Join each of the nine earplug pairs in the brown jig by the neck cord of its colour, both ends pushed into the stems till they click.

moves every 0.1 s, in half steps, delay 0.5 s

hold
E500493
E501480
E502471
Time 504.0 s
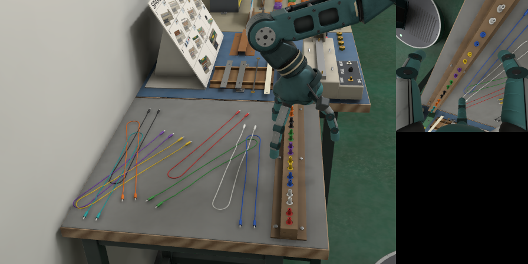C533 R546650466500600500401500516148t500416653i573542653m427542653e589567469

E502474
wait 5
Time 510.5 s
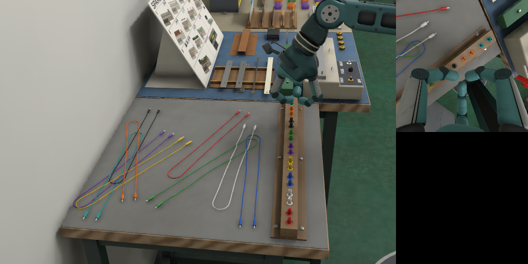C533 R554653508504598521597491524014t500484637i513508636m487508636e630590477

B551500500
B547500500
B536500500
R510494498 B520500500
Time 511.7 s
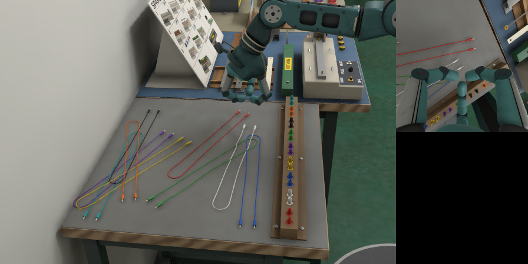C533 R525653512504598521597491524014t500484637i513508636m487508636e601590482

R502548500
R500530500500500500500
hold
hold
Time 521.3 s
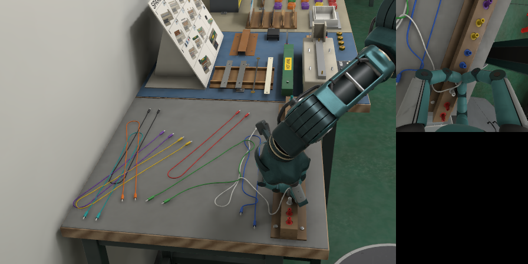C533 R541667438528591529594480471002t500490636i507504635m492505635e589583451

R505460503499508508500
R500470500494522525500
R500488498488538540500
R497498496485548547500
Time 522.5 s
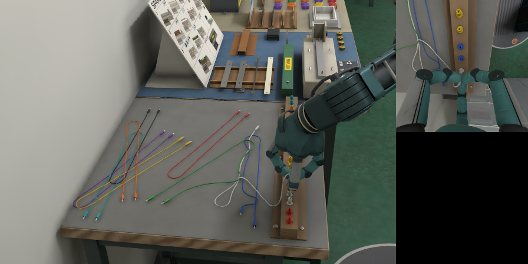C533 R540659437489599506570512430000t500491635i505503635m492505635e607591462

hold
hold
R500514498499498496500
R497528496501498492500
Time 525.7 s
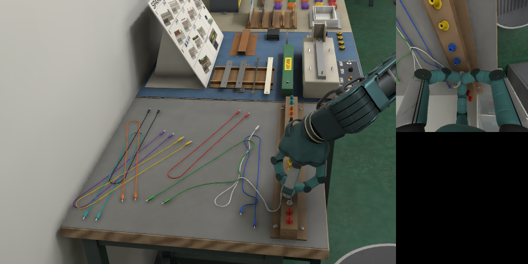C533 R539665436481598498556509417003t500489635i506504635m490506635e609592463

Rt500499502i503502502m499501501
Rt500502501i499499502m501499501
Rt500504501i497498501m503498501
Rt500505500i496498500m504498500
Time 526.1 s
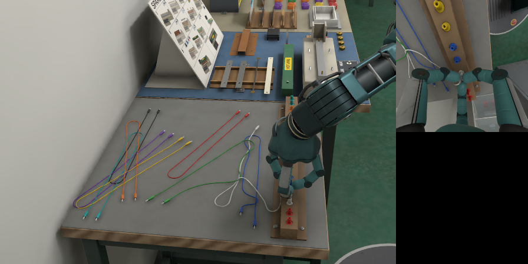C533 R539663436499600499557500418008t500486634i509505635m488507635e602590460

Rt500502500i495497500m502499500
Rt500499500m500500499
R500500500t500503498i498499498m504498497
Rt500508494i492495492m511494492
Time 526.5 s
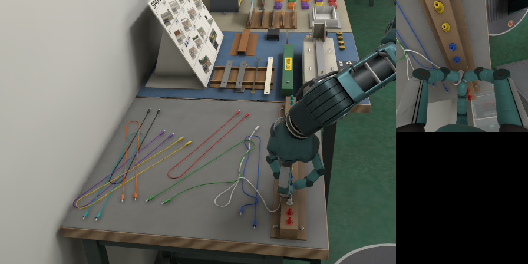C533 R539663436500600499556499417009t500487636i511506637m488507636e601589459

Rt500513490i487492486m516490486
Rt500514489i485491485m518490484
R500504500t500514490
R502508500
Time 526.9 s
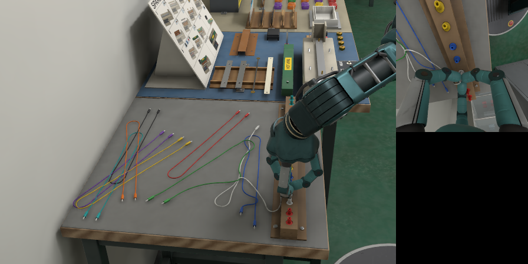C533 R539663436500600499556500417004t500489637i506503637m490506637e601589459

R502510502
R504512501
R504512501
R504514501
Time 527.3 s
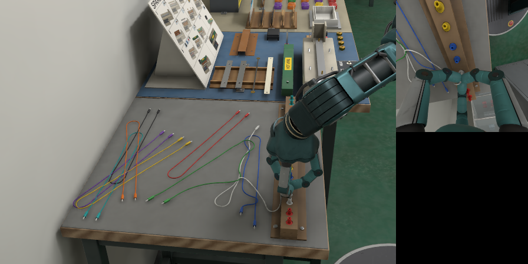C533 R539664436500600499556500417001t500490636i505503635m491505636e601589459

hold
hold
R504510501t500512491i487493488m516491486
R502506500t500503496i497498495m507496494
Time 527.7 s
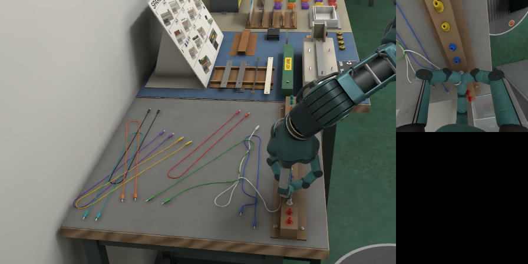C533 R539664436499600499556500417001t500490636i505503635m491505636e600589459

R502504500t500493500i508505500m496502499
R500502500t500490502i512507502m492505501
R500498500t500490502i513507503m491505502
R500492500t500495501i507504502
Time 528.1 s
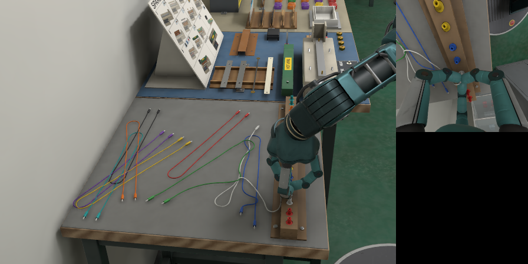C533 R539664436499600499556500417001t500490636i505503635m491505636e601589459

R502474500t500499500i502501501m498501501
R502456502500504502500
R495446507496520513500
R484446515490540526500t500504500i498499500m503498500
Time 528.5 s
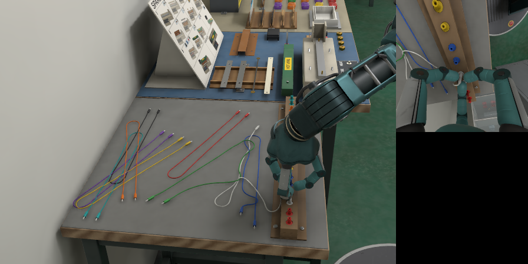C533 R539665436500600500557500417016t500483636i513508635m486508635e601589459

R457458519480560538500t500502499i498499499m502499499
R433474523471574545500t500506496i492495495m508495495
R421482527463582547500t500500499i499499500m501499500
R422482533459582545500t500504498i495497497m506496496
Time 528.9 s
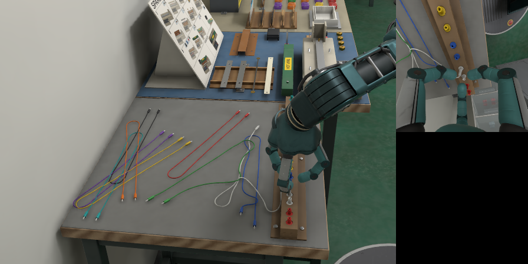C533 R539657436498600499554500416024t500480637i517510636m482510637e602590460

R430480542458582541500t500499502i501501502m499501502
R438478553458586537500t500501500i497498499m503498499
R446476564457588535500t500506497i492495495m508495495
R455474574459588533500t500500502i502501502m498501502
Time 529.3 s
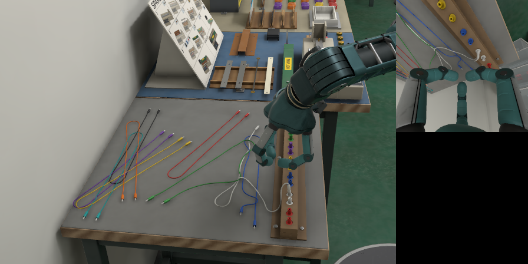C533 R528649440466594490509493401013t500485634i513507634m487507634e605591463

R465474583461588535500t500498502
R474476589463588536500
R485482592461586537500
R493486590457586535500
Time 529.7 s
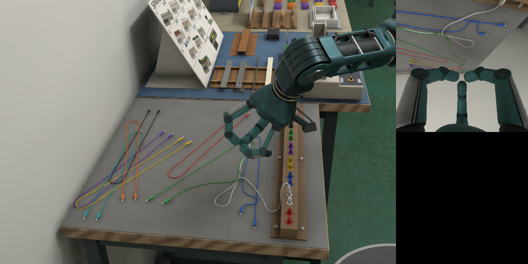C533 R513645449437578493462462415011t500485635i512507635m489507635e603591466

R506490588453586534500
R516496586453584532500
R526504583454586528500
R535508577456588526500
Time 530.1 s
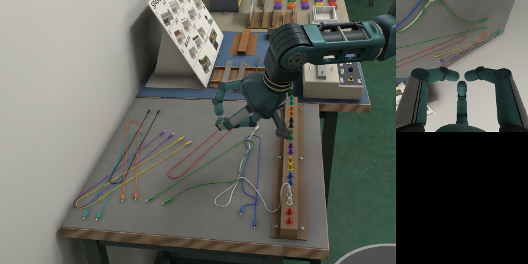C533 R504639470423558524437426476013t500485636i513507636m487507636e601591469

R540512568458588525500
R543516562460588527500
R543518552460590529500
R543520541459588531500
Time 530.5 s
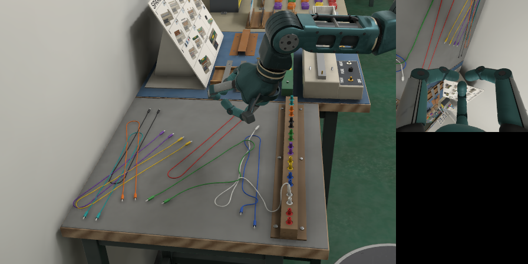C533 R506637490434554553463416540014t500485636i513508636m487508637e603591472

R539522530457586531500
R538524520454586530500
R536526510452586526500
R533526503449586523500
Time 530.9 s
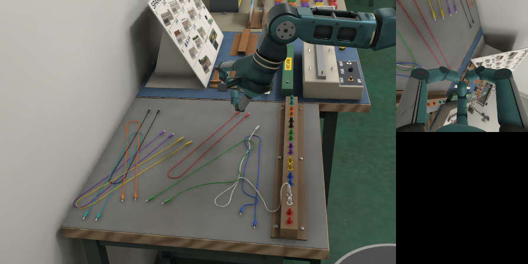C533 R516640505465564568518433572014t500485636i513508636m487508637e605592475

R530528497452586516500
R528532495457584509500
R520548497468564503500
R512564498482538499500
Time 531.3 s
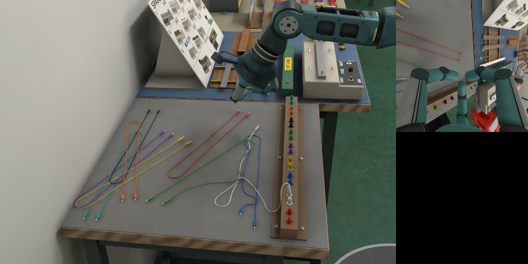C533 R525646511491582557575467557014t500485636i513508636m487508637e608592477

R506560499492518499500
R502546498
R502526498
hold
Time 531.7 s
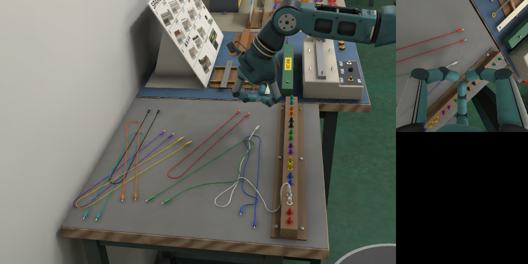C533 R532653509509596526599489508014t500485636i513508636m487508637e608592478

hold
hold
R492516503
R485534505502498500500
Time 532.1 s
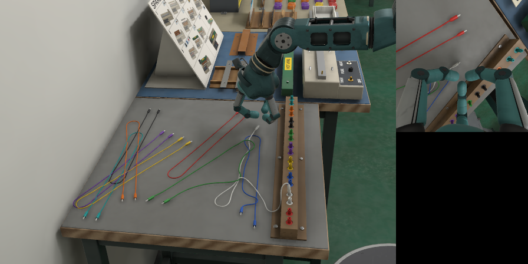C533 R533665509512598518599488496014t500485636i513508636m487508637e606592479

R483538505
R486532502
R494522501
R500516500
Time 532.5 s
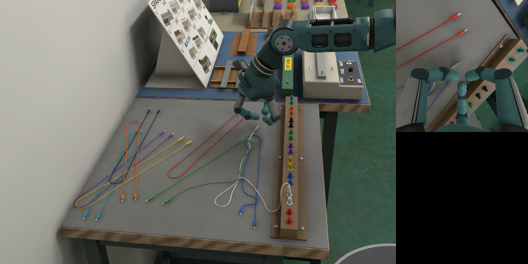C533 R533666509512598519599489497014t500485636i513508636m487508637e606592479

hold
Ri500500501
hold
Rt500503500i498499501m502499500
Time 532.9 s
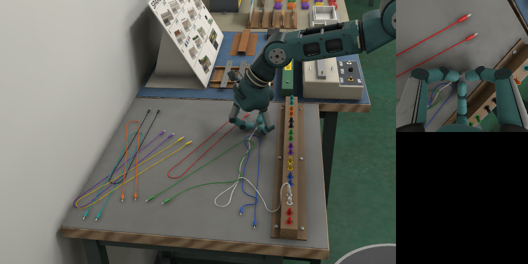C533 R530673510512597520599488497014t500485636i513508636m487508637e600590481

Rt500505500i497498501m504498500
hold
Rt500504500i496498501m504498500
R502506498t500499500m504498500
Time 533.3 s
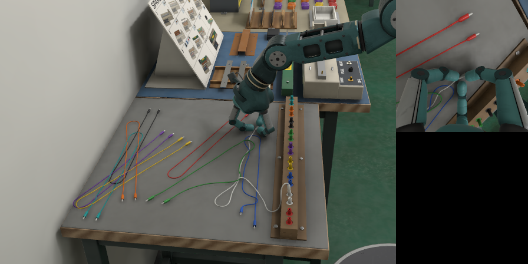C533 R530674510512597520599489497014t500485636i513508636m487507636e599590481

Ri496498501m504498500
Ri497498501m500500499
Ri497498501m499500499
Ri497498502
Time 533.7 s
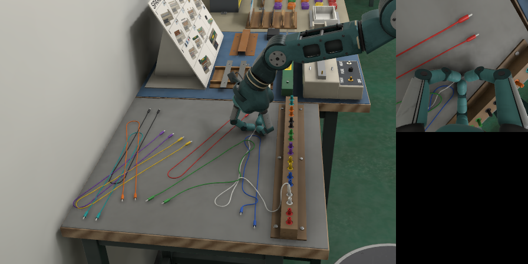C533 R530674510511597520599489497008t500489637i512507636m490506636e599590481

hold
Ri497499502
Ri501501501
Rt500503499i499499500m503498498
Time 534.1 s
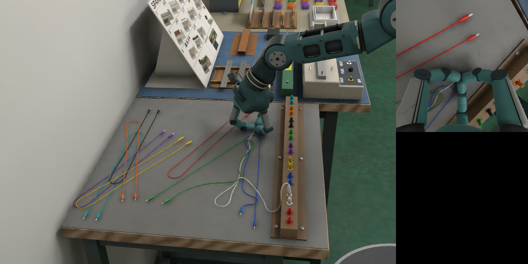C533 R530674510511597520599489497004t500488636i508504635m492505637e599590481

Rt500504497i496498497m506497496
Rt500505497i494497497m507496495
hold
hold
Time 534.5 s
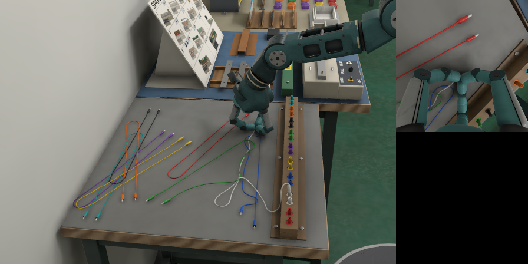C533 R530674510511597520599489497003t500488636i506504635m491505636e599590481

hold
hold
hold
R500500500500500500500
hold
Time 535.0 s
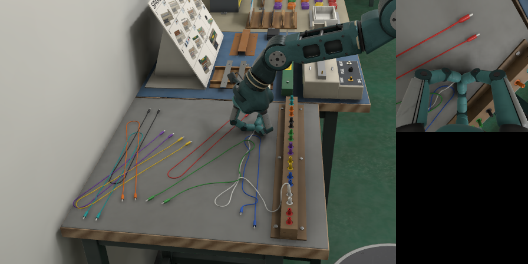C533 R530674510511597520599489497002t500489636i506503634m492505636e599590481

hold
Rm507496495
Rt500503498i497498498m504497497
Rt500501500i499500500m501500500
Rt500499500i501500500m499500500
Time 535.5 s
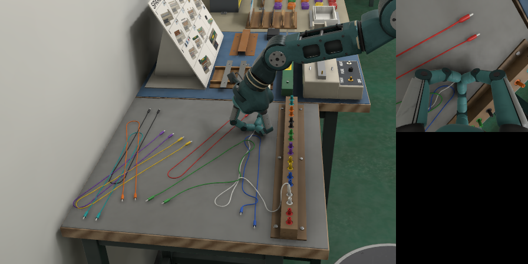C533 R530674510511597520599489497002t500489636i506503634m492505636e599590481

Rt500498500i501501500m498501500
Rt500497500i502501500m498501500
Rt500497500i505503501m496502500
Rt500497500i506503502
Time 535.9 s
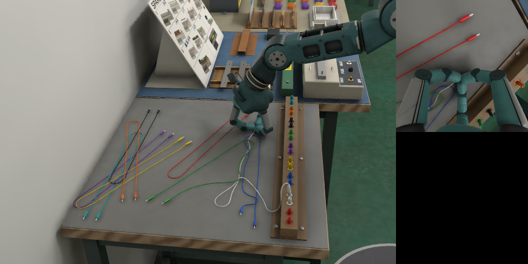C533 R530674510511597520599489497002t500489636i506503634m492505636e599590481

hold
Rt500498500
R499504496t500499500
Rt500505500i498499501m503498500
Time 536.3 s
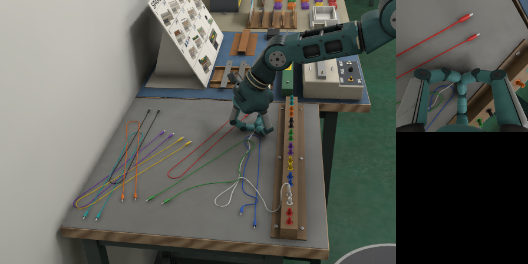C533 R530674510511597520599489497004t500488636i507504634m490506636e599590481

R501504496
Rm504498501
Rt500504500i497498501m504498500
Rt500499500m504498500
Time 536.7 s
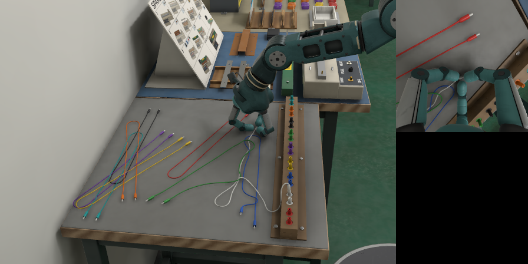C533 R530674510511597520599489497012t500485636i512507635m488507636e599590481

Rt500499500i497499502m504498500
Ri498499502m501500500
Ri498499502
Ri497498502m500500499
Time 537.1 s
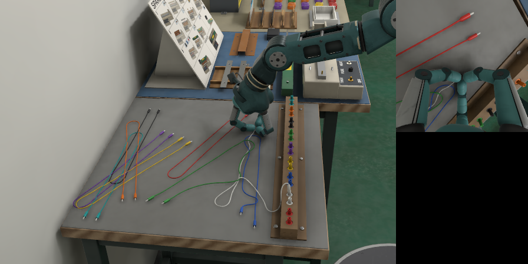C533 R530674509511597520599489497007t500489636i510506635m490506636e599590481

hold
Ri497498501
Rt500502499i499499500m504498498
Rt500504497i497498497m507496495
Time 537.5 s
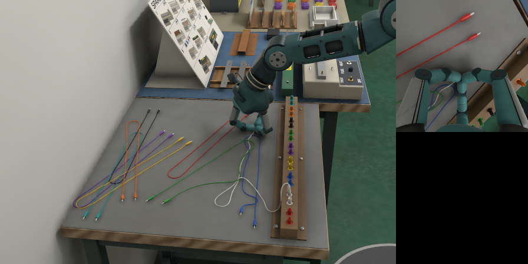C533 R530674509511597520599489497002t500489636i508504635m493504637e599590481

Rt500506497i495497496m508495494
hold
R502502500
R502492500
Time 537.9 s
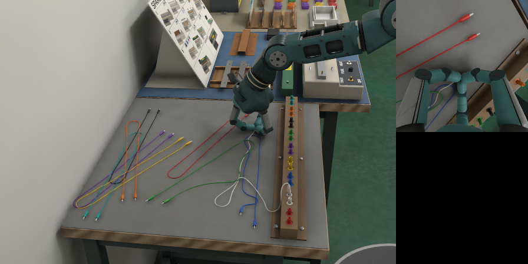C533 R530674509511597520599489497002t500489636i506504635m492504637e599590481

R502476500i494497497m508495494
R500456500m507496495
R500440500t500504497i494496496m508495495
R498432500502496500500
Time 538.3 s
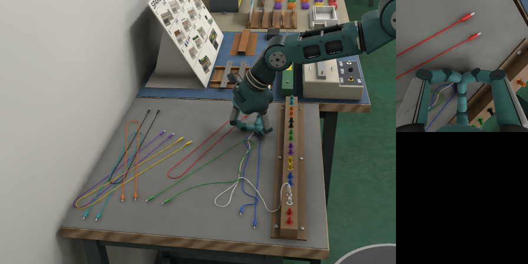C533 R530674509511597520599489497001t500490636i507504635m493504637e599590481

R498458500
hold
R498500500t500504497
Rt500502498i495497497m506497496
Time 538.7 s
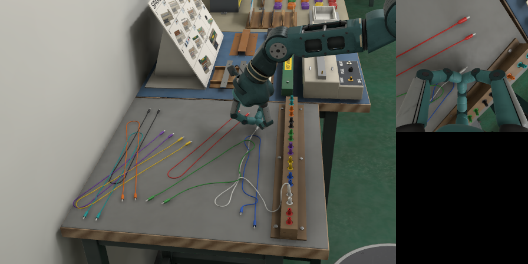C533 R530667509511597520599489497000t500491636i506504635m494504636e602591480

Rt500501500i498499499m503498498
hold
R502486500t500500499i499499499m502499498
R504462499500498500500t500498500i502501500m498501499
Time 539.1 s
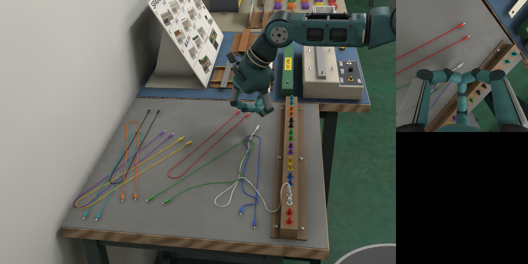C533 R530660509511597521599489499000t500492636i507504636m494503637e604591480

R512474500498494500500t500495500i506503500m494503499
R522516500498490498500t500495501i507504501m493504500
R525548502498490498500t500496500
R512554500
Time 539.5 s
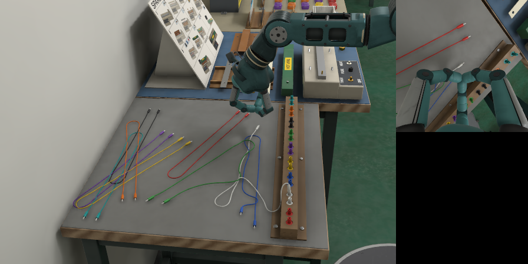C533 R530659509511597521599489499000t500491636i507504636m494504637e604591480

R504540499500498500500i501500500m499500500
hold
hold
R500500500
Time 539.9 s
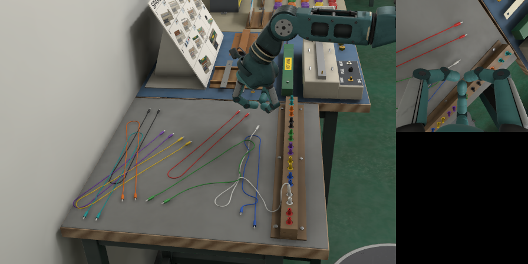C533 R533658509510597520599488504012t500486637i512507636m488507636e607592479

hold
hold
R493516505
R486532510
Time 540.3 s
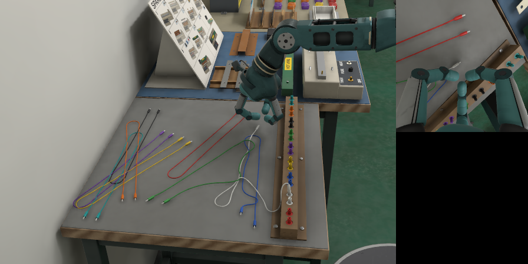C533 R534665509510597520599488506015t500485636i514508637m486508637e607592479

R486536510
R491532508
R497526505
R498516502
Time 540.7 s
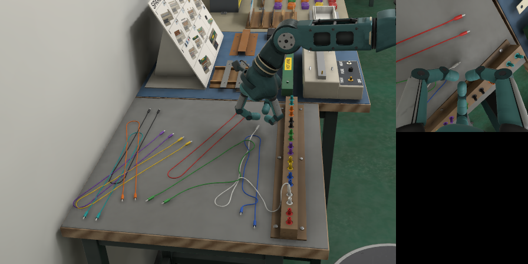C533 R534666509510597520599489506015t500485636i514508637m486508637e607592479

R500508500500500502500
hold
hold
Rt500502501i498499500m502499501
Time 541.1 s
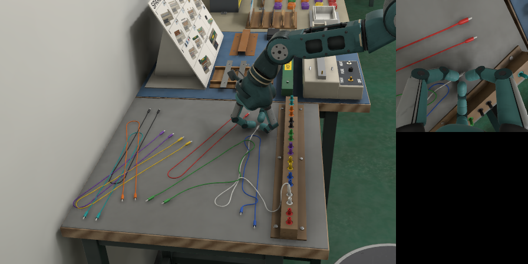C533 R531673511510597520599488506015t500485636i514508637m486508637e602591481

Rt500504501i496497500m504498501
Rt500504501
Rt500504500i495497500m504498500
Rt500499500i495497500m500500501
